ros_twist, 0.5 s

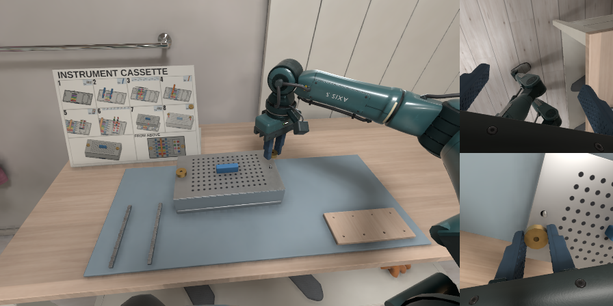R 486 -297 931, 0 0 -100, -23 97 0, 27. L 287 423 982, 0 1 -100, 79 -62 0, 110. Base. Camera 109 -30 1309, 71 -27 -65, -35 -94 0

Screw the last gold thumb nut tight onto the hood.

right_twist: {linear: {x: -0.004, y: 0.026, z: -0.001}, angular: {x: 0.01, y: 0.00, z: 0.24}}
right_gripper: {position: 0.000}
left_twist: {linear: {x: 0.000, y: 0.000, z: 0.000}, angular: {x: 0.00, y: 0.00, z: 0.00}}
left_gripper: {position: 0.110}
cmd_vel: {linear: {x: 0.000, y: 0.000}, angular: {z: 0.000}}
